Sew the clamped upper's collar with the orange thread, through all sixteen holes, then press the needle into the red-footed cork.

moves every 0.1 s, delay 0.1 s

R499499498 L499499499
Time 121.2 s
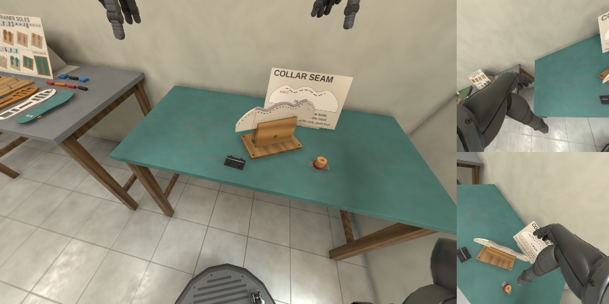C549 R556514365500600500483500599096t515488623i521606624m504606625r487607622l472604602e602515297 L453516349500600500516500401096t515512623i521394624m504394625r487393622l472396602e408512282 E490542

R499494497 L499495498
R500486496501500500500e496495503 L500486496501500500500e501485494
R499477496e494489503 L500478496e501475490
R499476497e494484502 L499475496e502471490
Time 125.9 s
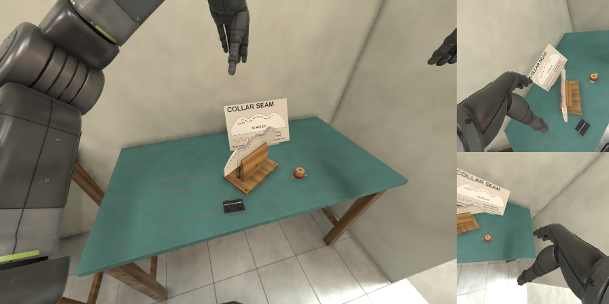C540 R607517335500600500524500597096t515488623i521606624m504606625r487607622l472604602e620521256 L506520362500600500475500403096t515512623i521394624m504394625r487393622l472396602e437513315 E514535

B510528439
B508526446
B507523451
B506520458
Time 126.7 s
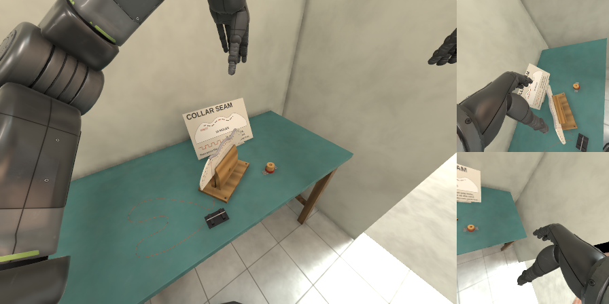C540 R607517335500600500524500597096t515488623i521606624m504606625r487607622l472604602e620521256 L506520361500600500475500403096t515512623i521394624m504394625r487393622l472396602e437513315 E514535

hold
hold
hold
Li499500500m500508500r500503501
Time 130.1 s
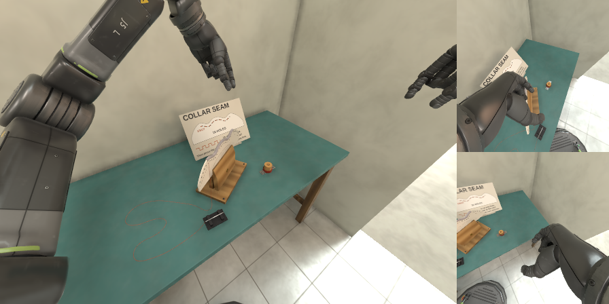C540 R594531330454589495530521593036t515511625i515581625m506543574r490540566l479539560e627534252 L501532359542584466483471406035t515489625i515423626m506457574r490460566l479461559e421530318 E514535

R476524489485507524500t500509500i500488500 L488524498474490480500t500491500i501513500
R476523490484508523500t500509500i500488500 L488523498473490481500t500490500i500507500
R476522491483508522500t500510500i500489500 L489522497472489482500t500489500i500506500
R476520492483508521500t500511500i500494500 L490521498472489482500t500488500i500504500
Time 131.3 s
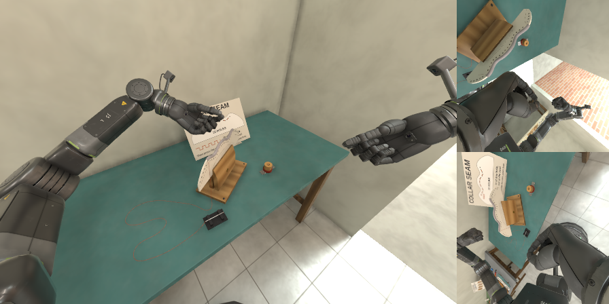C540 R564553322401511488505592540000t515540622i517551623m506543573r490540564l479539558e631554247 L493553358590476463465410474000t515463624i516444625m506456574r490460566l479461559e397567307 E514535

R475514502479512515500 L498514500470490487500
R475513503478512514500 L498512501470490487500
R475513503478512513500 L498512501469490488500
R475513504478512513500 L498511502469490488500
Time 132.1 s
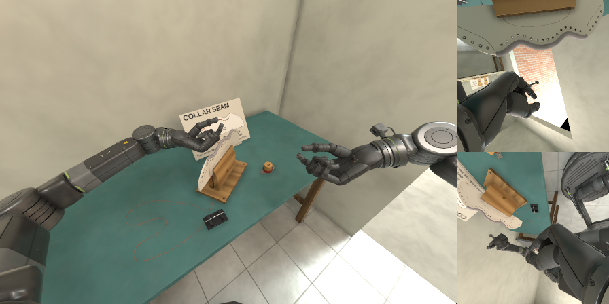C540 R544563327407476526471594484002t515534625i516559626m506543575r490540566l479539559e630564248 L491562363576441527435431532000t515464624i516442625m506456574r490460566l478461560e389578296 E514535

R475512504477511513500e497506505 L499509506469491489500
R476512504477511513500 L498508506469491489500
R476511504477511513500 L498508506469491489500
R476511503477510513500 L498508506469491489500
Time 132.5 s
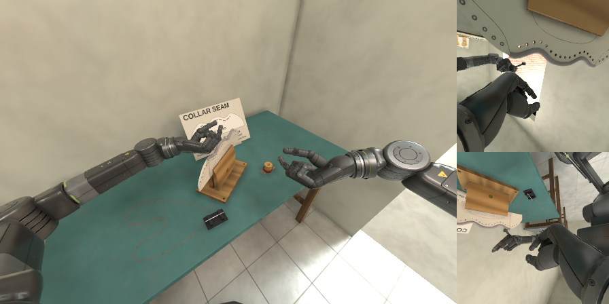C540 R535568330417472548451579462002t515534625i516559626m506543575r490540566l479539559e628567251 L490567367562450561421460547000t515464624i516442625m506456574r490460566l478461560e387581292 E514535

R476511503477510514500 L499507507469491489500
R476511503478510514500 L499506506469491489500
R477512504478510514500 L498505506469491489500
R477512504477510514500 L498505505468491489500
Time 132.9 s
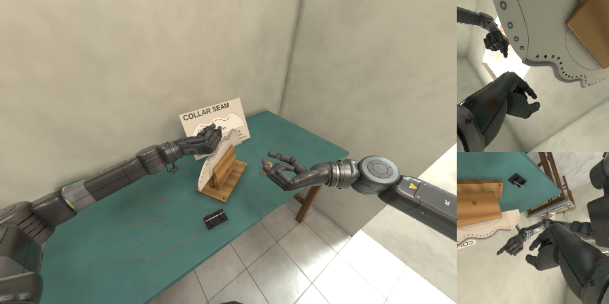C540 R526573333430476568432553449002t515534625i516559626m506543575r490540566l479539559e626571254 L488571371546473584412494547000t515464624i516442625m506456574r490460566l478461560e386582290 E514535

R477513504477510514500 L497506505468491489500
R477513504478511513500 L497506504469491489500
R477515505478511513500 L497506504469491489500
R477516505478512513500 L497505503469491489500
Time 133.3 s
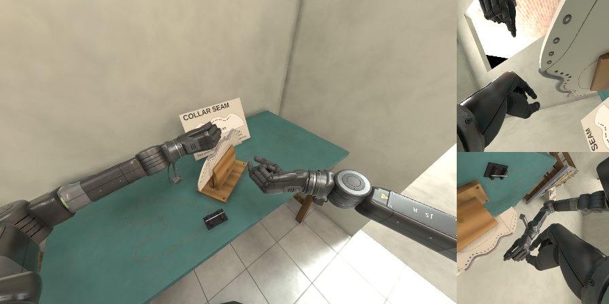C540 R517579336445488583417522448002t515534625i516559626m506543575r490540566l479539559e622575259 L487575374533507594408526531000t515464624i516442625m506456574r490460566l478461560e386581290 E514535

R477518505477513512500 L497506502470491489500e503499504
R477519505477514511500 L496507501469490490500e504500504
R476520505478515510500 L496507500469490490500
R475522504479516509500 L495506500469490490500
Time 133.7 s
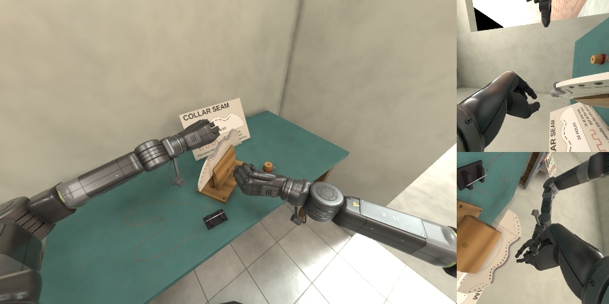C540 R508587339461508592408492461002t515534625i516559626m506543575r490540566l479539559e616578265 L485580375525543587412547502000t515464624i516442625m506456574r490460566l478461560e387580292 E514535

R475524503479517507500 L494507500469490490500
R476525501479519505500 L493506499469489491500
R476525498480520503500 L493506498469489491500
R477525495481521501500 L492506497469488492500
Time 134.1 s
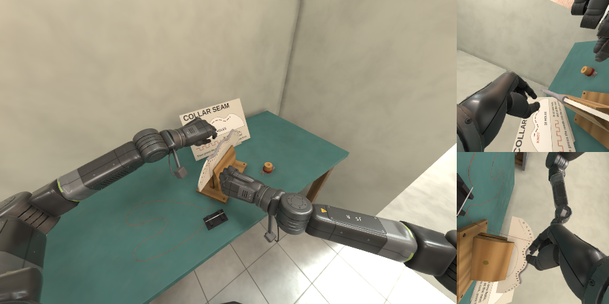C540 R499598341481533592404474489002t515534625i516559626m506543575r490540566l479539559e605583274 L482585375523573565421553468000t515464624i516442625m506456574r490460566l478461560e389579295 E514535

R480525492483522498500 L492507496468489492500
R483524490484523496500 L492506495468489492500
R485524488484524495500 L491505494468489492500
R488522488486525494500 L491505493469489493500
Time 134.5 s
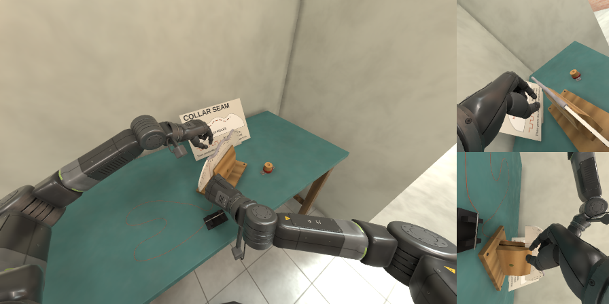C540 R491610338508555583406477524002t514534625i516559626m506543575r490540566l479539559e588590281 L479589372525592531434540436000t515464624i516442625m506456574r490460566l478461560e391577298 E514535

R490521486487526494500 L490505492469490493500
R492519486489526494500 L491506491468490493500
R492518486491527495500 L490505490467491493500
R493517486493527496500 L491505490468492493500
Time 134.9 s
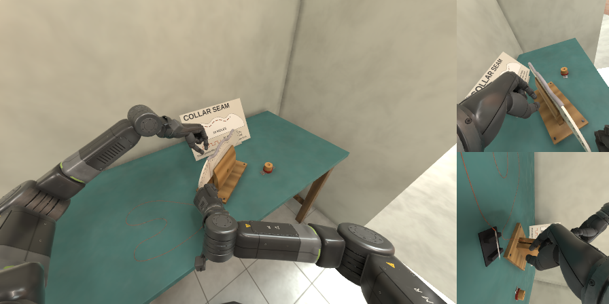C540 R488619333538567564419491557002t514534625i516559626m506543575r490540566l479539559e568598284 L476592368534594494448513415000t515464624i516442625m506456574r490460566l478461560e393575300 E514535

R495515487496525497500 L491505491472493494500
R496511489498522497500e462505495 L492504492477494495500
R497507492499516498500e472502497 L494503494483496496500
R498504494500511499500e481501497 L497502496489498497500e500498501
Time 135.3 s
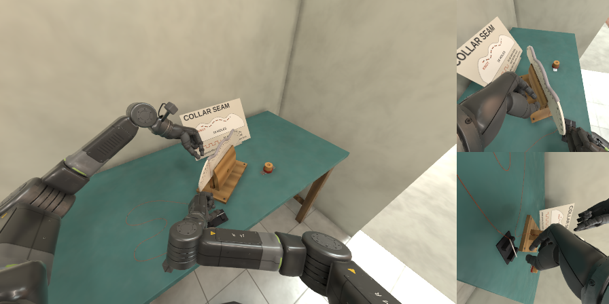C540 R486626327559569542443499582002t514534625i516559626m506543575r490540566l479539559e550602281 L472594363544581462457482412000t515464624i516442625m506456574r490460566l478461560e395576302 E514535

R500502497 L499500497495499499500
hold
hold
R501499499500500500500
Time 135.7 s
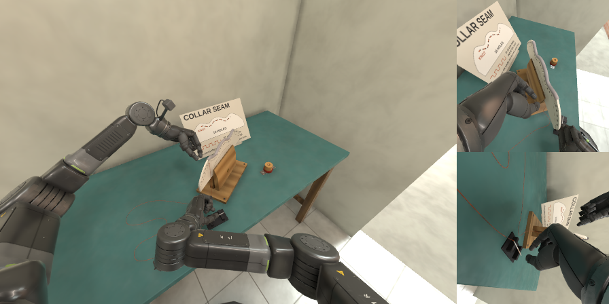C540 R486627326564568536451500587002t514534625i516559626m506543575r490540566l479539559e545602281 L471594362547576455458474413000t515464624i516442625m506456574r490460566l478461560e395575302 E514535

L501499499500500500500
hold
R501498499
R502498499 L502498498
R502498499
hold
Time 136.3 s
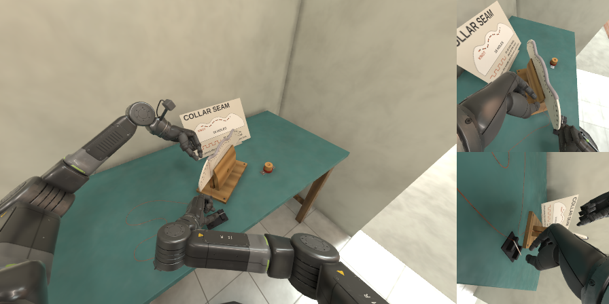C540 R486627326564568536451500587002t514534625i516559626m506543575r490540566l479539559e545602281 L471594362547576455458474413000t515464624i516442625m506456574r490460566l478461560e395575302 E514535

hold
R500506499
R500514499500499500500
R500518499
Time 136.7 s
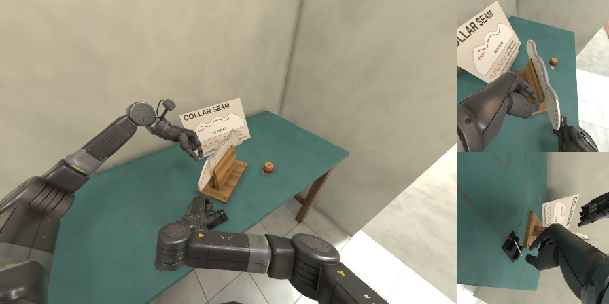C540 R486628326564568536451500587002t514534625i516559626m506543575r490540566l479539559e545602280 L472594362547576455458474413000t515464624i516442625m506456574r490460566l478461560e395575302 E514535

R500517499
R500512499
R500508500501499500500
hold
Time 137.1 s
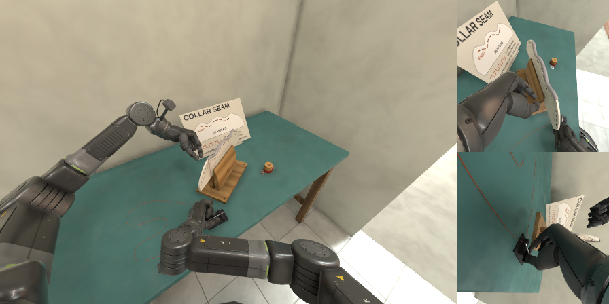C540 R486635326564568536450500587002t514534625i516559626m506543575r490540566l479539559e545605279 L472594362547576455458474413000t515464624i516442625m506456574r490460566l478461560e395575302 E514535

hold
hold
Rt501506500i501495500
R501499499
Rt500506500i500495500
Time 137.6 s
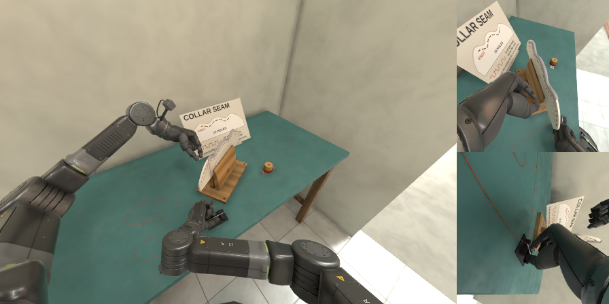C540 R486635326563568537450500586000t515537625i516557626m506543575r490540566l479539559e546605278 L472594362547576455458474413000t515464624i516442625m506456574r490460566l478461560e395575302 E514535

Rt500504500i500495500
R500498499t500503499i500496499m500500498r500500499l500500499
R500495499m500500497r500500497l500501498
R501492499t501505498i501495498
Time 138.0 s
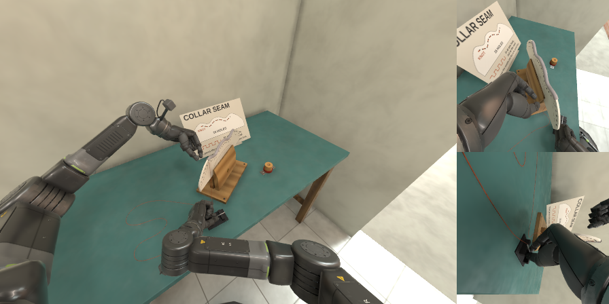C540 R486635326563568537450500586000t515539625i516554626m506543574r490540566l478539559e546605278 L472594362547576455458474413000t515464624i516442625m506456574r490460566l478461560e395575302 E514535

R501490499m500500498r500500498
R501491499l501500499
R501493499
R500495499
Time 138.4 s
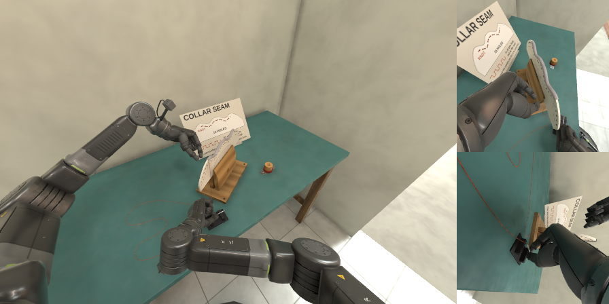C540 R486632326563568537450500586000t515540624i516554626m506543571r490540563l479540557e546604279 L472594362547576455458474413000t515464624i516442625m506456574r490460566l478461560e395575302 E514535

hold
hold
hold
R498494499500496504500
R495490499499492509500
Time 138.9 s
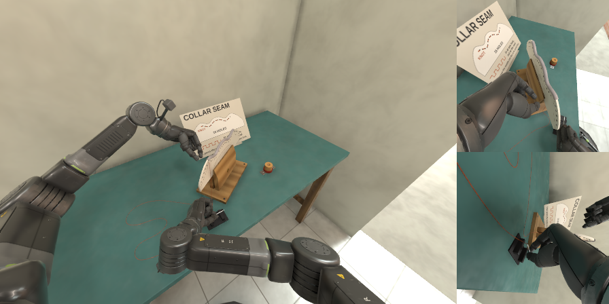C540 R486632326563568537450500586000t515540624i516554626m506543571r490540563l479540557e546604279 L472594362547576455458474413000t515464624i516442625m506456574r490460566l478461560e395575302 E514535

R493485500499488512500
R491484500500486512500e520497504
R489483499500484512500e521496504
R488484498500483512500e522496504
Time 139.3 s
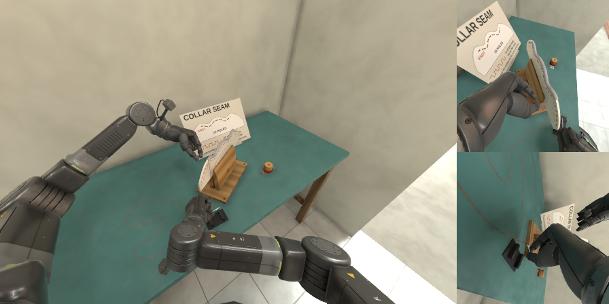C540 R482627326548576544438493578000t515540624i516554626m506543571r490540563l479540557e552604280 L472594362547576455458474413000t515464624i516442625m506456574r490460566l478461560e395575302 E514535

R488484498501483512500e524489509
R488486497501483511500e524485510
R488487496501482510500
R488488495501482509500
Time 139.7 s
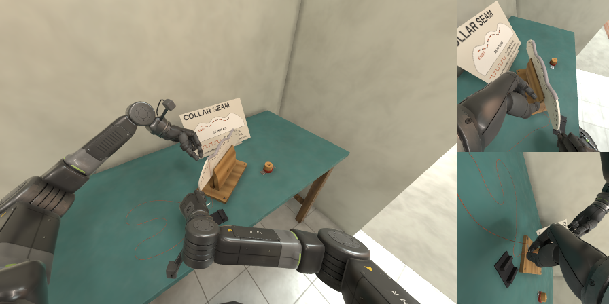C540 R476622326524581554424481562000t515540624i516554626m506543571r490540563l479540557e561600283 L472594362547576455458474413000t515464624i516442625m506456574r490460566l478461560e394575302 E514535

R488489495501481509500
R487491495501481508500
R488493495502481508500
R489494495502482509500
